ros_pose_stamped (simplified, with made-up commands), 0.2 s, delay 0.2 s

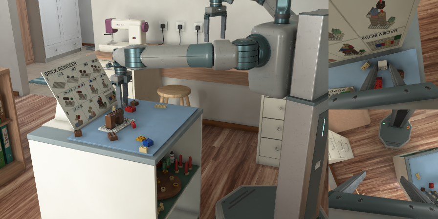R 507 -127 330, 0 0 -100, 0 100 0, 128. L 720 358 27, 0 0 -100, 30 -95 0, 41. Camera -719 1439 685, 67 -65 -36, -70 -72 -2
right_pose: {position: {x: 0.5070, y: -0.1271, z: 0.3301}, orientation: {x: 0.000, y: -1.000, z: 0.001, w: 0.001}}
right_gripper: {position: 0.1280}
left_pose: {position: {x: 0.7199, y: 0.3585, z: 0.0272}, orientation: {x: -0.988, y: -0.153, z: 0.000, w: 0.001}}
left_gripper: {position: 0.0414}

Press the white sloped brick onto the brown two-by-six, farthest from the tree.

right_pose: {position: {x: 0.5069, y: -0.1272, z: 0.3297}, orientation: {x: 0.000, y: -1.000, z: 0.000, w: 0.001}}
left_pose: {position: {x: 0.7200, y: 0.3585, z: 0.0270}, orientation: {x: -0.988, y: -0.153, z: 0.000, w: 0.001}}
left_gripper: {position: 0.0014}
